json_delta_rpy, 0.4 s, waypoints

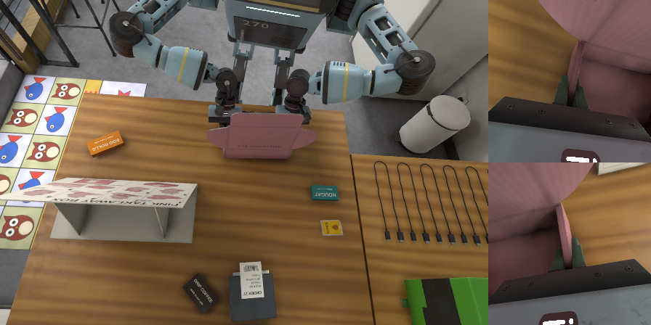R 517 -89 32, 61 10 -79, 18 -98 1, 9. L 471 131 40, 45 8 -89, 17 -98 0, 9. Base. Camera 984 -17 889, -42 1 -91, -15 99 8

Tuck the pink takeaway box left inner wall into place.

{"right": {"position": {"x": -0.3, "y": -0.1, "z": -3.2}, "rotation": {"roll": 0.2, "pitch": -1.1, "yaw": 0.4}, "grip": 0.04}, "left": {"position": {"x": 0.0, "y": 0.0, "z": 4.0}, "rotation": {"roll": 0.1, "pitch": 0.2, "yaw": -0.2}, "grip": 0.00}, "base": {"forward": 0.0, "left": -0.4, "turn_left": 0.0}}
